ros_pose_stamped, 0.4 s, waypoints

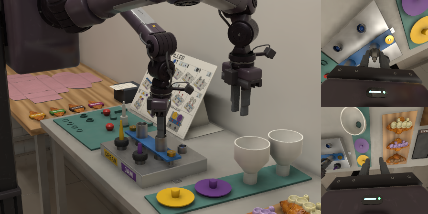R 475 -361 1145, 0 0 -100, 1 -100 0, 28. L 413 -50 985, 0 0 -100, -63 -78 0, 28. Base. Camera -366 -1400 1613, 47 82 -33, 87 -50 -1
right_pose: {position: {x: 0.4746, y: -0.3612, z: 1.1449}, orientation: {x: -1.000, y: -0.005, z: -0.002, w: 0.001}}
right_gripper: {position: 0.0276}
left_pose: {position: {x: 0.4128, y: -0.0504, z: 0.9848}, orientation: {x: -0.943, y: 0.332, z: 0.001, w: 0.000}}
left_gripper: {position: 0.0276}
base: {forward: 0.0000, left: 0.0000, turn_left: 0.000}

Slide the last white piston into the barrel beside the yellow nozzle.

right_pose: {position: {x: 0.4747, y: -0.3615, z: 1.1447}, orientation: {x: -1.000, y: 0.000, z: 0.000, w: 0.000}}
left_pose: {position: {x: 0.4126, y: -0.0502, z: 0.9931}, orientation: {x: -0.943, y: 0.332, z: 0.002, w: 0.002}}
base: {forward: -0.0001, left: 0.0003, turn_left: 0.000}
